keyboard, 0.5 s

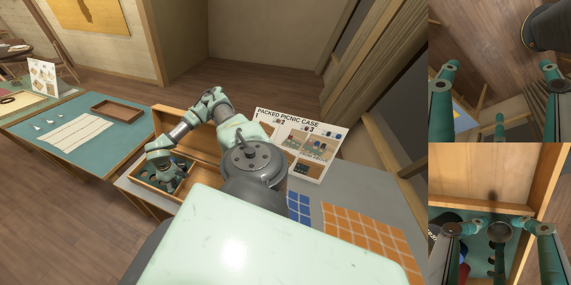R -198 626 335, 1 100 1, -73 1 -68, 47, tips 0 -32 147, 27 16 146, -28 16 147. L -326 284 -592, 0 100 0, 39 0 92, 142, tips 0 82 147, 71 -41 147, -71 -41 147. Base. Head -67 46. Camera 1480, 0 72 70, 100 0 0

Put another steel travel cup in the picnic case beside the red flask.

R> r56 w3 z12 thumb 0 -6 0 index 5 3 0 middle -5 3 0
